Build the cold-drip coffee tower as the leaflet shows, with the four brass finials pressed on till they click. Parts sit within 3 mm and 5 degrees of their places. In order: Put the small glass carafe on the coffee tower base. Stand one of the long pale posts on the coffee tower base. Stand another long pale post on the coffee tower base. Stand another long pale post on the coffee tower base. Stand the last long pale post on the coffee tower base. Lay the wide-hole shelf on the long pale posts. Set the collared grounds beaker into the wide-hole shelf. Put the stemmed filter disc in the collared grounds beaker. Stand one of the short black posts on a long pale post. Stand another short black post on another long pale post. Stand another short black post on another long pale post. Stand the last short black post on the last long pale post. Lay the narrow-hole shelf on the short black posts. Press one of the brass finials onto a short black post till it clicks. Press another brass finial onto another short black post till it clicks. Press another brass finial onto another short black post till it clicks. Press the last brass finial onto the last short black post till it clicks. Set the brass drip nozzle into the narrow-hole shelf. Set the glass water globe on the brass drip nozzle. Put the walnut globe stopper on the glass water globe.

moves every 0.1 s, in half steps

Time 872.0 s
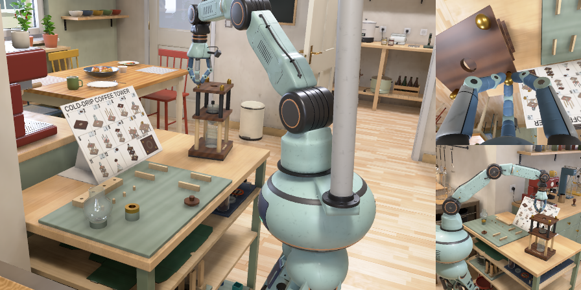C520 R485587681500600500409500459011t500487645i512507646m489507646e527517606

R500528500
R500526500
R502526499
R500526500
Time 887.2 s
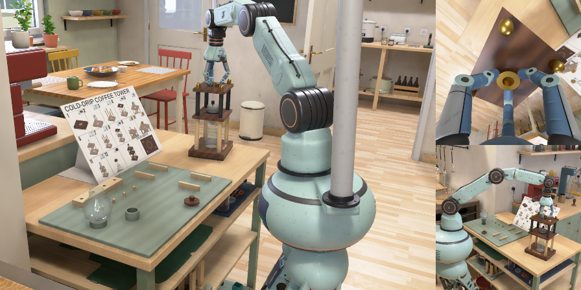C520 R500591694500600500402500518037t500473647i523514646m477513647e534522614

Rt500488500i511506500m488507500
Ri512507500m487508500
Rt500493500i512506500m487508500
Rt500499500i508504500m491506500
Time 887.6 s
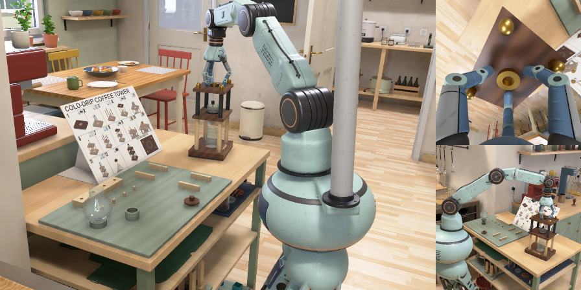C520 R500591694500600500402500518061t500462646i533520646m466519646e534522614

hold
Rm497502500
Rm499501500
Ri500500501m501500500
Ri499499501m502499501
Rm503498501
Ri498499500m504497500
Ri497499500m504497500
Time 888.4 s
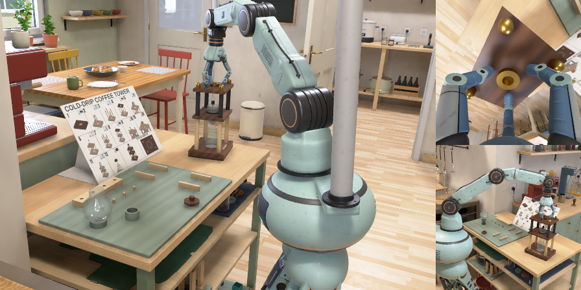C520 R500590695500600500402500518065t500462646i537521647m464521647e534522614

Rm504497500
R501500502i496498500m504498500
R500482500
R498462494500498500500i497498500
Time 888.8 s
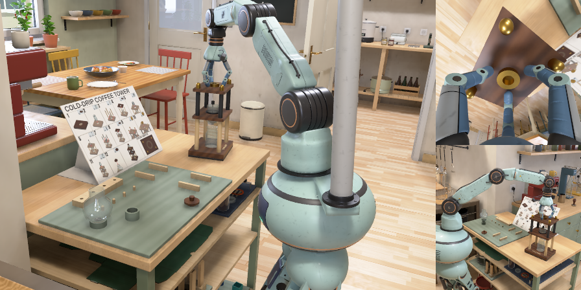C520 R500589695500600500402500518059t500462646i533519647m468518647e534522614

R485454466500492500500i499500500m499500500
R470460434500486500500
R459470412500482500500m499501500
R457484403499480498500i501500500
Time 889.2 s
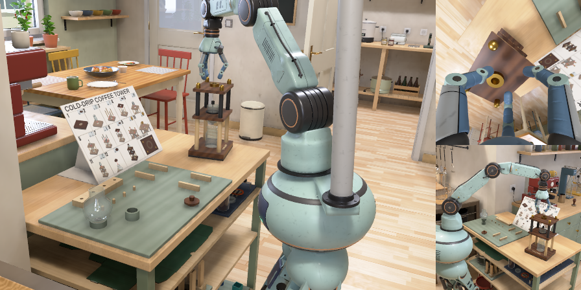C520 R495581682499600500400499509059t500462646i532519647m468518647e533512604

R454496400499480498500
R454504403500480500500
R454512400500480500500
R456518402497480500500
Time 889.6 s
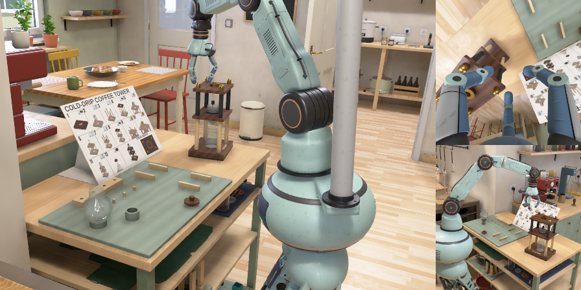C520 R485581661500600501400500493059t500462646i533519647m468519647e531501588

R455524405497480500500
R454530406498480501500
R455532405498480501500
R457530406500480500500
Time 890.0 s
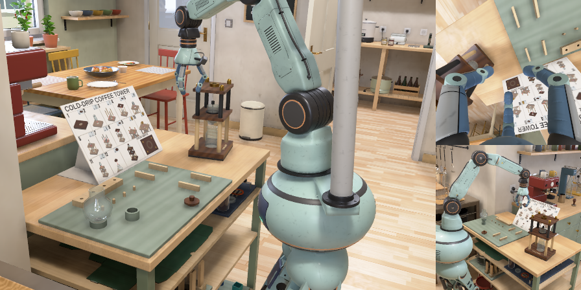C520 R475588640500600500402500478059t500462646i533519647m468519647e530497578

R455530405500480500500
R455530405498480501500
R457532406498480501500
R457532406498482501500
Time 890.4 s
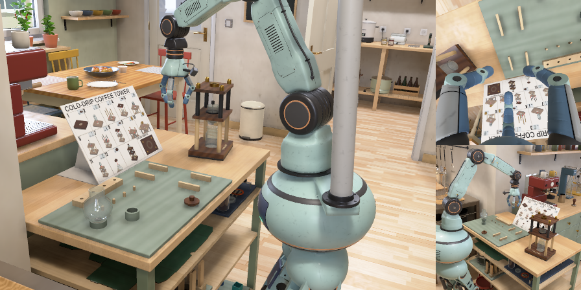C520 R466594619500600501407500464059t500462646i533519647m468519647e528495569

R455532405497482500500
R455532405497480500500
R457532406500480500500
R458532408500480500500
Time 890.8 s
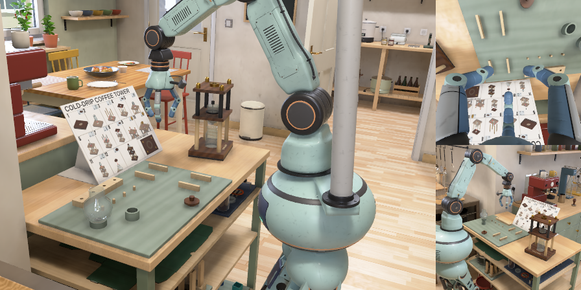C520 R456601598501600501413501451059t500462646i533519647m468519647e523495563

R455532405498480501500
R457530406498480501500
R455532405498480501500
R455532407498482501500
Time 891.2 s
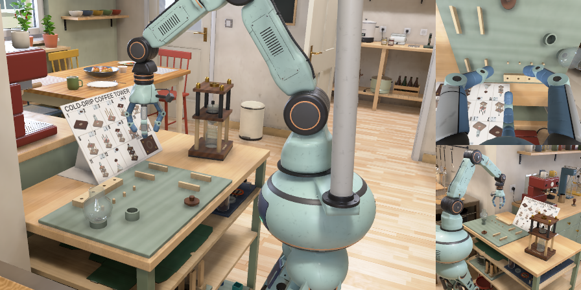C520 R447608577501600501421501438059t500462646i533519647m468519647e517498557

R455530407498482501500
R457530406498480501500
R455532405498480501500
R455532407498480501500
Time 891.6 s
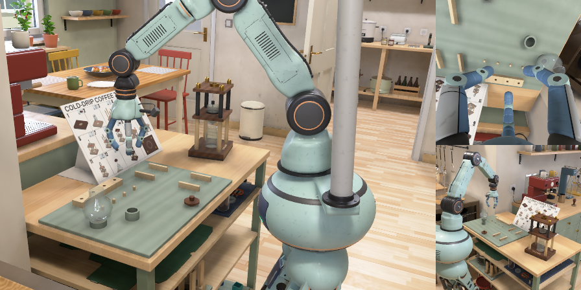C520 R437615556500600501431501427059t500462646i533519647m468519647e508503550

R455532405498480501500
R457532406498482501500
R460528414498482501500
R463526424498484501500
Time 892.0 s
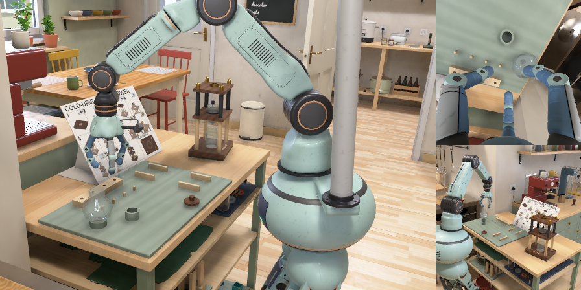C520 R428622536500600500442501418059t500462646i533519647m468519647e500511541

R471526439498488501500
R480528457500490500500
R489524478
R496518493
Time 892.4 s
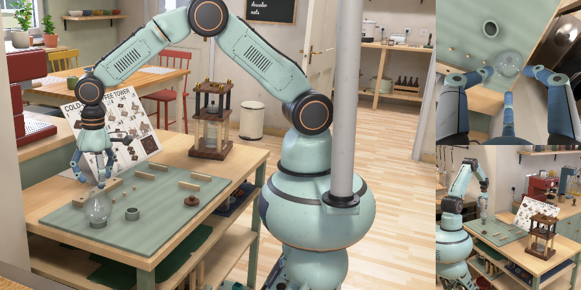C520 R423628526501600501449501414059t500462646i533519647m468519647e495517536

R500512500498500501500
hold
hold
R500500500
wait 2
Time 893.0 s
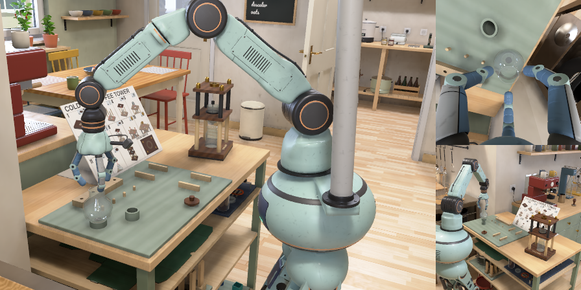C520 R423629526500600500449500414059t500462646i533519647m468519647e494517536

R498518501
R497534500
R497534500
R499522498
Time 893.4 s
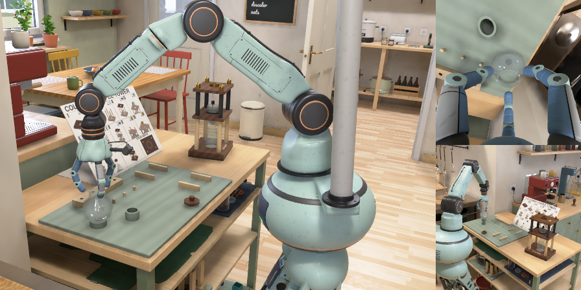C520 R423635526500600500449500414059t500462646i533519647m468519647e492520536

R500512500
hold
hold
hold
Rt500504500i495498500m504497500
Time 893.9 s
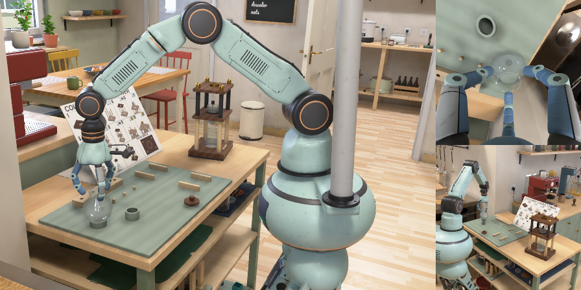C520 R423636526500600500449500414059t500463646i533519647m468519647e491521536

hold
Rt500504500i496498500m504497500
Rt500504500i496497500m504498500
Rt500504500i496497500m504498500
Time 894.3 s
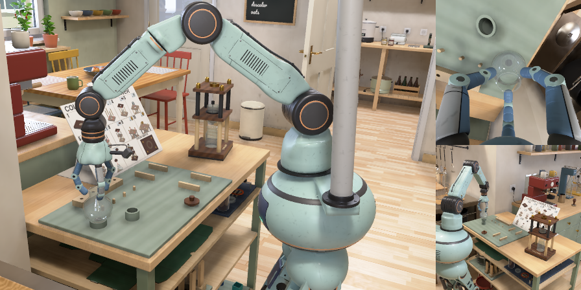C520 R423636526500600500449500414047t500468646i527516647m473516647e491521536

Rt500504500i496497500m504498500
Rt500504500i496498500m504498500
Rt500504500i498499500m504498500
Rt500499500m501500500
Rt500509496i486492494m513492494
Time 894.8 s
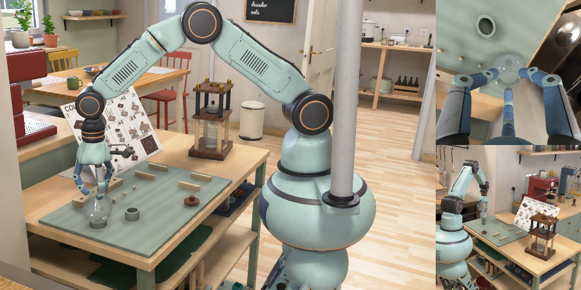C520 R423636526500600500449500414041t500472647i525514647m476514647e491521536

Rt500519492i474485486m524486487
Rt500526487i467481479m532482479
R500492500t500526487i467482479m532482479
R500480500
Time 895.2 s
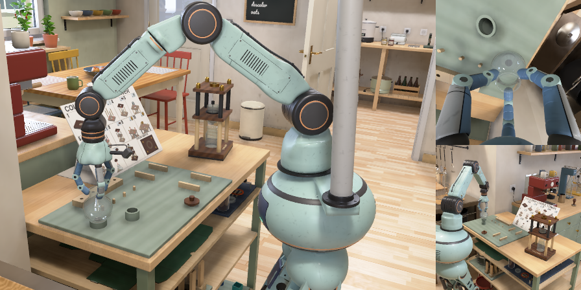C520 R423636526500600500449500414036t500474645i523513646m478513646e492521536

R500470500
R500466500t500525488
R500468500
R500478500
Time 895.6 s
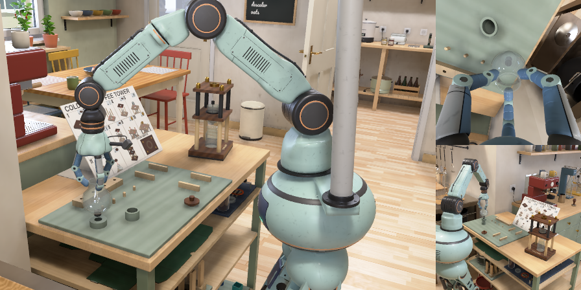C520 R423629526500600500449500414036t500474645i523513646m478513646e494518536

R500488500
hold
hold
hold
B499498500
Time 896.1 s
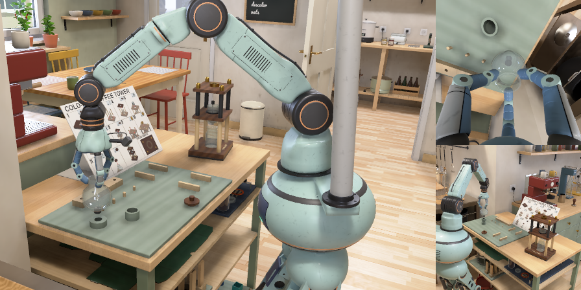C520 R423628526500600500449500414036t500474645i523513646m478513646e494517537

B497492500
B493484500
B490477500
B488472500
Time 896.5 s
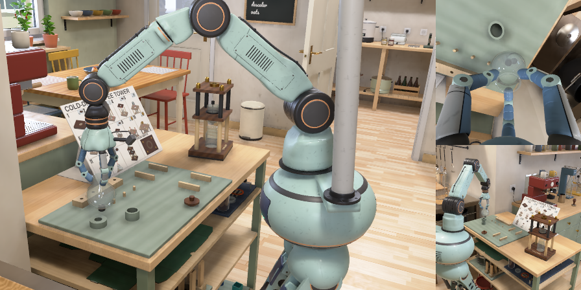C520 R425628532500600500449500414036t500474645i523513646m478513646e497517542

B487469501
B487470501
B488474500
B491480500
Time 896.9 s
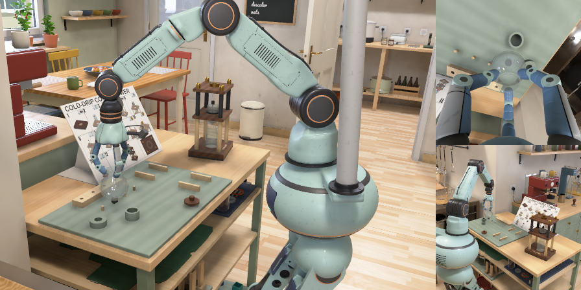C520 R431628545500600500449500414036t500474645i523513646m478513646e503517555

B494487500
hold
hold
hold
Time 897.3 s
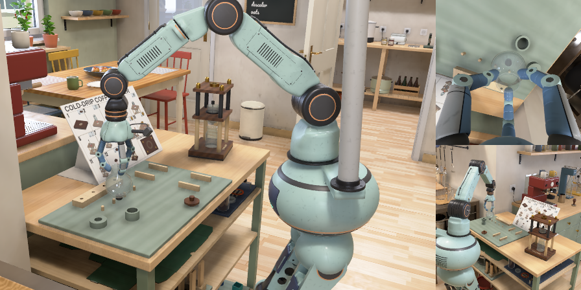C520 R433628548500600500449500414036t500474645i523513646m478513646e505517558

hold
hold
hold
hold
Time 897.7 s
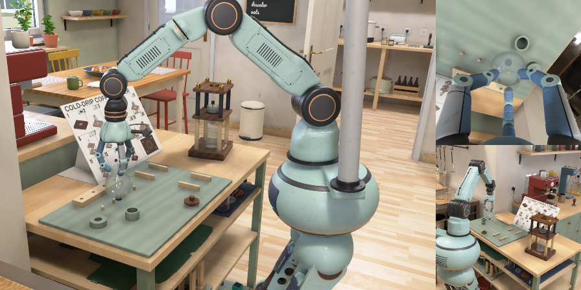C520 R433628547500600500449500414036t500474645i523513646m478513646e505517558

R500496500i467482478m531481479
R504484507500502500500
R509468521500504500500
R521458545500510500500
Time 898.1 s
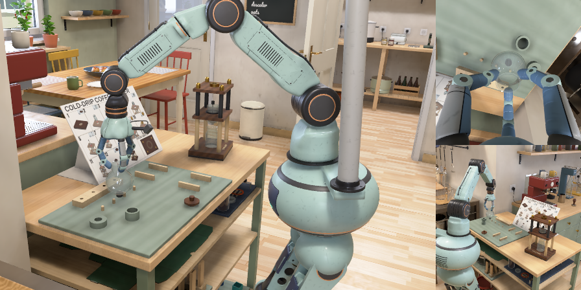C520 R434625549500600500448500415036t500474645i523513646m478513646e506515559

R532454567500516500500
R539454582500520500500
R540452584500522500500
R540452584502520499500
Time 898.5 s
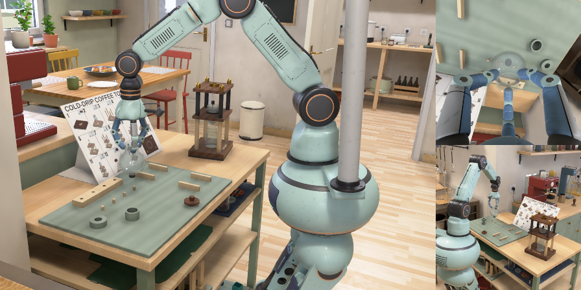C520 R441614566500600500436499423036t500474645i523513646m478513646e516505567

R538450585502520499500
R538450585502522499500
R541452585500522500500
R541450585500520500500
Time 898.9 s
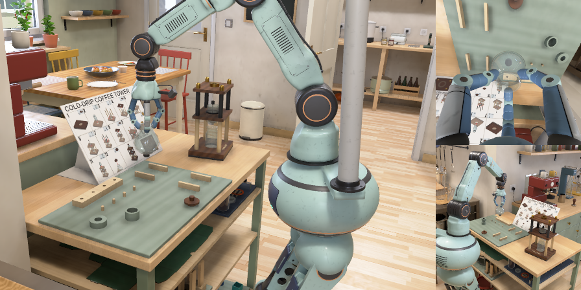C520 R450604584499600500425499434036t500474645i523513646m478513646e525498574

R540450586500520497500
R538450585502520499500
R538452585502522499500
R540452584502522499500
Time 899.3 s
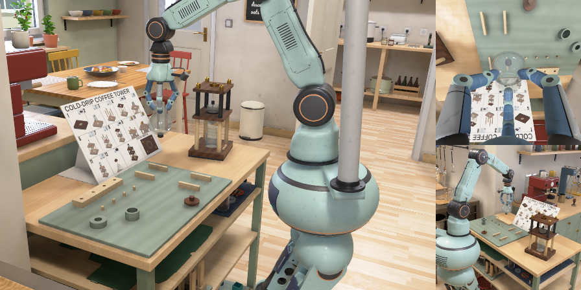C520 R458593603500600500415499447036t500474645i523513646m478513646e534494579

R538452585502520499500
R538450585502520499500
R538450585502520499500
R538452585500520500500
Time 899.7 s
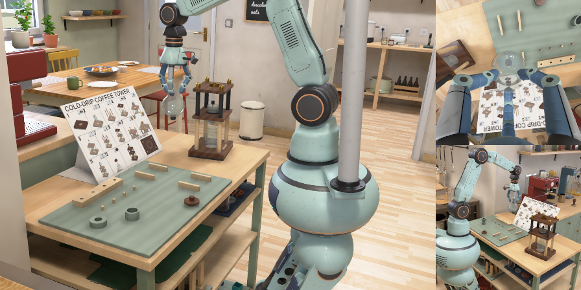C520 R467582622500600500408500461036t500474645i523513646m478513646e540492583

R540452586500522500500
R540452586502522499500
R540452586502522499500
R538456585502520499500
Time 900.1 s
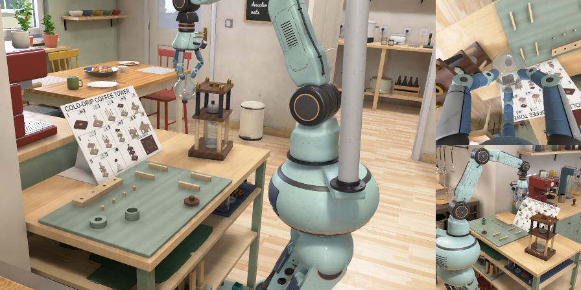C520 R476572641500600500403499476036t500474645i523513646m478513646e543492588

R540458586502520499500
R542464590502522499500
R543468591500522500500
R542474592500522500500
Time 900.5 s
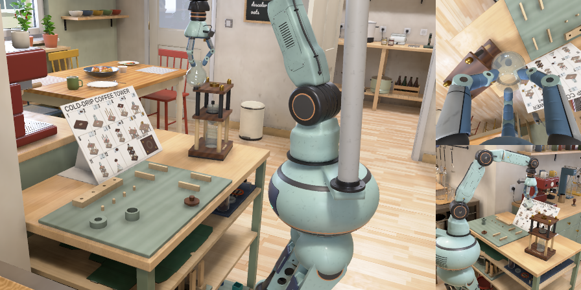C520 R484564660500600499400500492036t500474645i523513646m478513646e543494596

R543476594502524499500
R543478594502524499500
R542480592502522499500
R540486586502520499500i468481479m531481480
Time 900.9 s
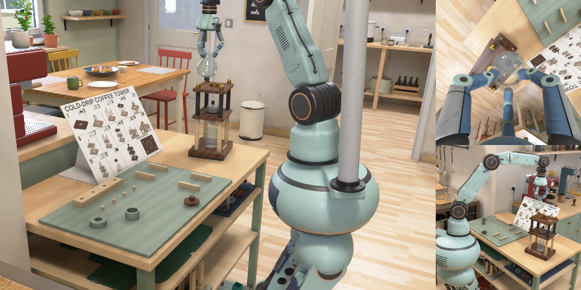C520 R494559681500600500400500509036t500474645i523513646m478513646e542500609

R535492575500518500500
R526504557500514500500
R516514536502510499500
R508518516
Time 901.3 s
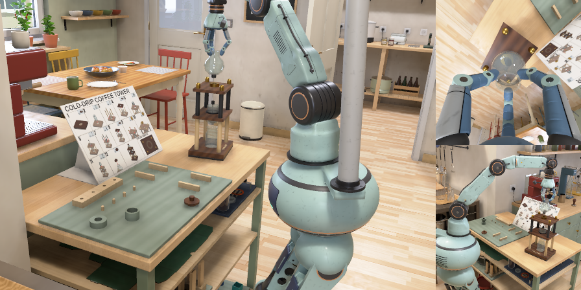C520 R500560694500600499402500520036t500474645i523513646m478513646e542507619

R503516503
R500510500
R500504500
hold
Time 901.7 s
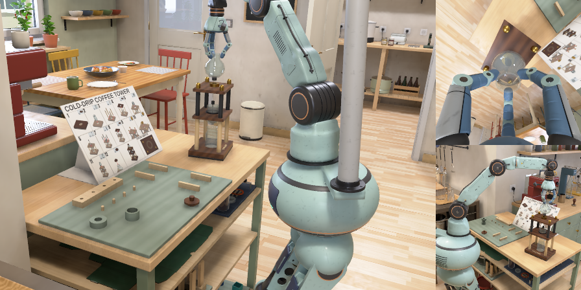C520 R500562695500600500402500521036t500474645i523513646m478513646e542507619

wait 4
R499500498
hold
hold
hold
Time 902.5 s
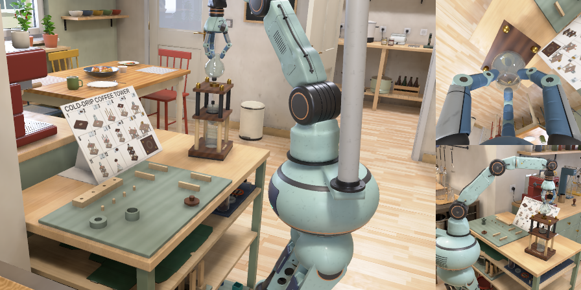C520 R500563694500600500402500521036t500474645i523513646m478513646e542506619

R502506499
R502516496
R500518497
R500516500
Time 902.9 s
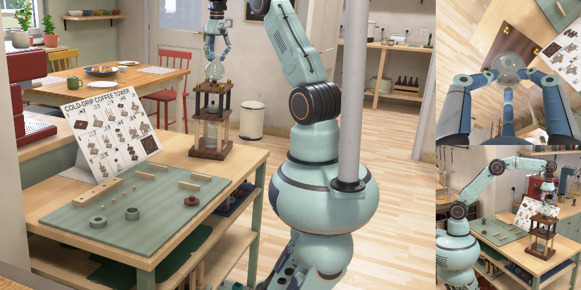C520 R500565694500600500402500521036t500474645i523513646m478513646e542506618

R501516502
R502516499
R500510500
hold
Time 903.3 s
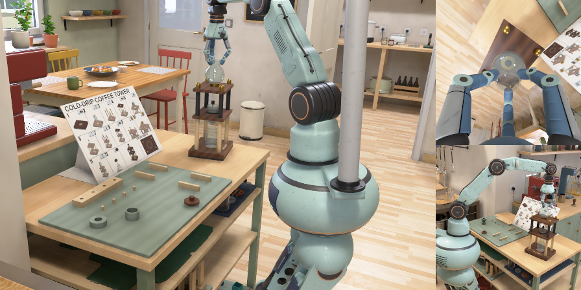C520 R500569694500600500402500521036t500474645i523513646m478513646e542506618

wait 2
Rt500513495i482490492m517490492
Rt500500501i499500500m501500500
Rt500498500i502501500m498501500
Rt500496500i503502500m497502500
Rt500491500i508505500m492505500
